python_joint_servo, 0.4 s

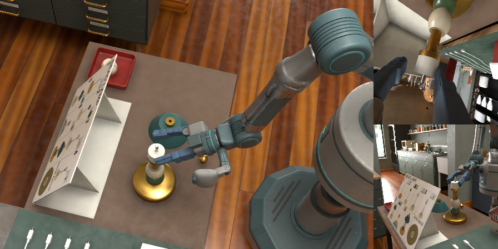R joints -47 45 120 0 -51 0, 495 491 987, 62 66 -42, -73 69 0, 62. Torso joints 260. Base. Camera 187 976 2241, 22 -43 -88, -81 -58 8
arm.servo_j([-0.812, 0.784, 2.103, -0.005, -0.888, 0.001])
arm.gripper.move(0.062)
torso.move(0.260)
base.move(0.000, 0.000, 0.000)

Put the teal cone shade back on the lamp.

arm.servo_j([-0.802, 0.644, 2.240, -0.010, -0.847, 0.000])
